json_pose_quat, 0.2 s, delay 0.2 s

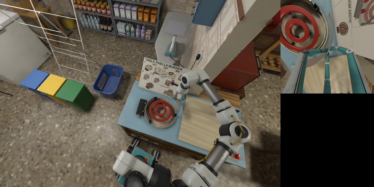R 612 -47 940, 1 0 -100, 82 -58 0, 5, tips 0 -4 197, 10 5 199, -10 6 200. Base. Camera 109 24 1799, 42 23 -88, 47 -88 -1
{"arm": {"position": [0.612, -0.047, 0.940], "rotation": [0.001, 0.888, 0.459, 0.002], "gripper": 0.005, "thumb": [0.000, -0.004, 0.197], "index": [0.010, 0.005, 0.199], "middle": [-0.010, 0.006, 0.200]}, "base": [0.000, 0.000, 0.000]}

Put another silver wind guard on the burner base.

{"arm": {"position": [0.610, -0.009, 0.912], "rotation": [0.001, 0.809, 0.588, 0.006], "gripper": 0.004, "thumb": [0.000, 0.009, 0.193], "index": [0.007, -0.005, 0.196], "middle": [-0.006, -0.006, 0.196]}}
